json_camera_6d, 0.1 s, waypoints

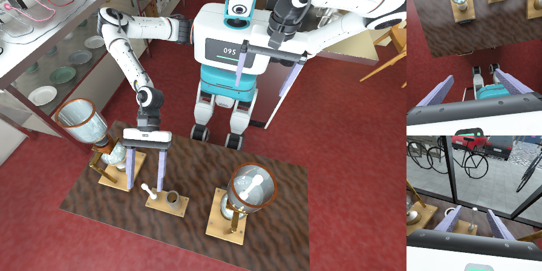R -174 149 542, -8 99 7, -100 -9 3, 78. L 177 -154 565, -2 51 86, -96 -26 13, 128. Base. Camera 721, 2 -51 -86
{"right": {"position": [-0.174, 0.149, 0.542], "rotation": [-0.037, 0.070, -0.997, -0.996, -0.085, 0.031], "gripper": 0.078}, "left": {"position": [0.177, -0.154, 0.565], "rotation": [-0.288, 0.819, -0.497, -0.957, -0.258, 0.130], "gripper": 0.128}, "base": [0.000, 0.000, 0.000]}

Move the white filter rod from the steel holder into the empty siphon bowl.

{"right": {"position": [-0.175, 0.153, 0.540], "rotation": [-0.040, 0.061, -0.997, -0.995, -0.089, 0.035], "gripper": 0.046}, "left": {"position": [0.177, -0.155, 0.565], "rotation": [-0.288, 0.819, -0.496, -0.957, -0.258, 0.129], "gripper": 0.128}, "base": [0.000, 0.000, 0.000]}
